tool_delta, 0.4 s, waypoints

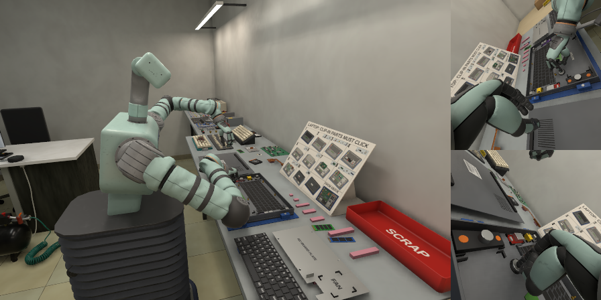R 22 507 1005, 19 96 19, 69 -27 67, 0, tips 17 37 68, 14 40 105, 5 36 63. L -7 371 1189, 1 100 0, -75 1 66, 16, tips 13 -25 105, 17 -53 106, 4 -54 105. Base. Camera 534, -1 32 95, 100 3 0

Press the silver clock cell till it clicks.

R500501501501500500500t501501500i500501501m500500500 L497499502500500500499t500500500i500500499m500500500 B500500500
